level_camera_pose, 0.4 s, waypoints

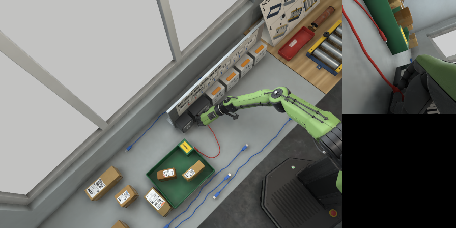R -71 1590 529, -48 83 28, -72 -19 -66, 1, tips 19 34 108, 19 55 107, 7 45 62, -10 43 56. Base. Camera 1621, -14 93 33, 99 15 0
R482897382452583528428481434001t500500500i500500500m500500500r500500500 B500500500

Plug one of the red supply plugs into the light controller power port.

R481897384450582528428478434000t500522485i504482489m500500501
